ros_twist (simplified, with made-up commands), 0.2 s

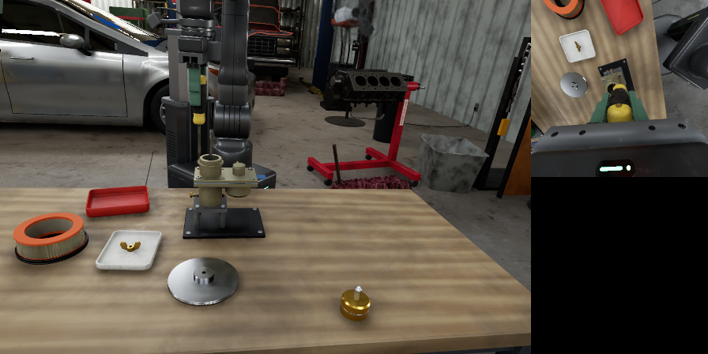R 276 -335 287, 1 0 -100, -57 82 -1, 32. Base. Camera 863 -846 439, -56 73 -39, 77 63 7

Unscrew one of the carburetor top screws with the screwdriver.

twist: {linear: {x: 0.005, y: -0.004, z: 0.000}, angular: {x: -0.01, y: -0.02, z: 2.10}}
gripper: {position: 0.022}
cmd_vel: {linear: {x: 0.000, y: 0.000}, angular: {z: 0.00}}
